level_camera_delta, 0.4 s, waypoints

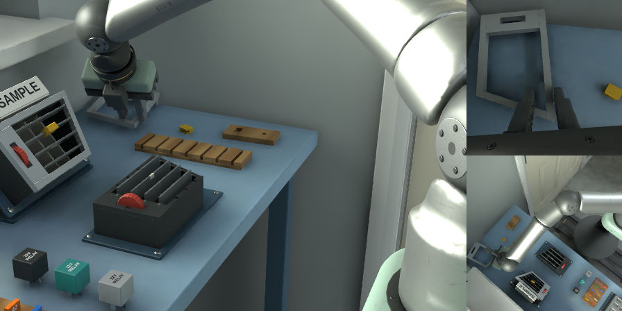R -163 456 1201, 10 81 57, 98 0 -17, 24. Base. Camera 487, 1 41 91, 100 -2 0

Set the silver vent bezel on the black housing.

R500500500500500500476 B500500500
